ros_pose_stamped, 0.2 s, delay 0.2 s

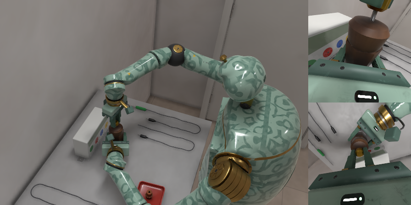R 536 3 184, 0 -1 -100, 21 98 -1, 23. L 542 -17 74, 35 -90 -26, -93 -36 0, 62. Base. Camera 155 862 1199, 18 -70 -69, -95 -31 6
right_pose: {position: {x: 0.5358, y: 0.0030, z: 0.1837}, orientation: {x: 0.106, y: 0.994, z: -0.004, w: 0.001}}
right_gripper: {position: 0.0234}
left_pose: {position: {x: 0.5417, y: -0.0165, z: 0.0736}, orientation: {x: 0.655, y: -0.450, z: 0.500, w: 0.344}}
left_gripper: {position: 0.0624}
base: {forward: 0.0000, left: 0.0000, turn_left: 0.000}

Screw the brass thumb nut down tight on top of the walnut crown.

right_pose: {position: {x: 0.5354, y: 0.0033, z: 0.1728}, orientation: {x: 0.314, y: 0.950, z: -0.002, w: 0.001}}
right_gripper: {position: 0.0000}
left_pose: {position: {x: 0.5422, y: -0.0167, z: 0.0719}, orientation: {x: 0.655, y: -0.451, z: 0.500, w: 0.342}}
left_gripper: {position: 0.0523}
base: {forward: 0.0002, left: 0.0000, turn_left: 0.000}
